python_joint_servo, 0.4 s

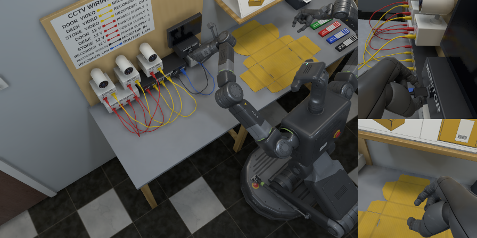R joints 152 76 -85 112 -78 87 -114, 461 -297 1056, 12 46 -88, 97 -25 0, 14, tips 15 26 125, 15 67 125, 6 43 74, -10 40 66, -21 39 60. L joints 137 12 -113 64 -106 91 -26, 744 162 972, 67 -6 -74, 3 -99 11, 5, tips 11 -33 123, 15 -61 125, 7 -45 63, -10 -43 56, -22 -42 51. Torso joints 101. Base. Camera -23 859 2246, 36 -27 -89, -65 -76 -3
right.servo_j([2.650, 1.318, -1.487, 1.955, -1.363, 1.521, -1.997])
right.gripper.move(0.014)
right.move_thumb(0.015, 0.026, 0.125)
right.move_index(0.015, 0.067, 0.125)
right.move_middle(0.006, 0.043, 0.074)
right.move_ring(-0.010, 0.040, 0.066)
right.move_little(-0.021, 0.039, 0.060)
left.servo_j([2.397, 0.214, -1.975, 1.121, -1.854, 1.596, -0.460])
left.gripper.move(0.005)
left.move_thumb(0.011, -0.033, 0.123)
left.move_index(0.015, -0.061, 0.125)
left.move_middle(0.007, -0.045, 0.063)
left.move_ring(-0.010, -0.043, 0.056)
left.move_little(-0.022, -0.042, 0.051)
torso.move(0.101)
base.move(0.000, 0.000, 0.000)

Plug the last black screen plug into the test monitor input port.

right.servo_j([2.648, 1.317, -1.489, 1.952, -1.364, 1.520, -1.999])
right.move_thumb(0.014, 0.026, 0.124)
left.servo_j([2.380, 0.188, -1.970, 1.060, -1.848, 1.590, -0.470])
left.gripper.move(0.000)
left.move_thumb(0.022, -0.060, 0.112)
left.move_index(0.021, -0.032, 0.112)
